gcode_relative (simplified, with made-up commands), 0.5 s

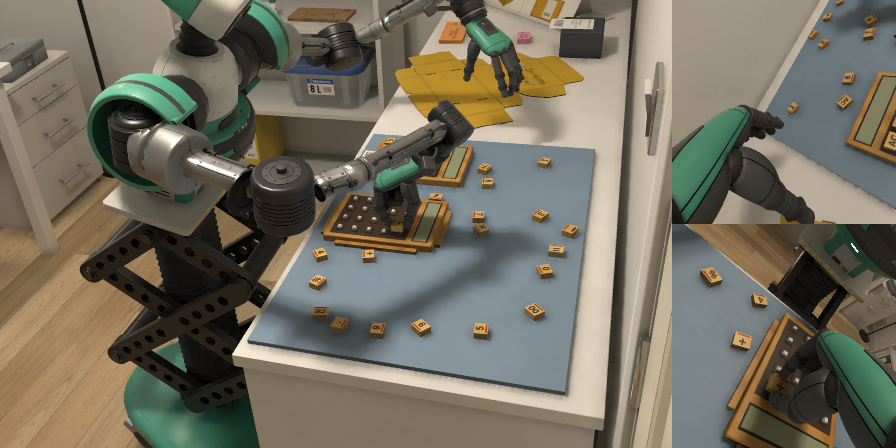R 465 -47 53, 4 0 -100, -100 1 -4, 7, tips 15 33 124, 15 63 125, 7 45 63, -10 43 56, -22 42 51. L 555 385 143, -2 0 -100, -83 56 1, 96, tips 15 12 123, 21 -106 124, 4 -106 125, -12 -107 122, -28 -104 102. Base. Camera 803 -1206 844, -31 78 -55, 95 31 -9

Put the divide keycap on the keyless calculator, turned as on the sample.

T1 G91 G1 X1.0 Y-1.1 Z-6.9 A-0.2 B0.0 C-0.3 S4.9
T1 M100 (thumb) -0.9 -14.0 4.3
T1 M100 (index) -2.0 14.8 4.1
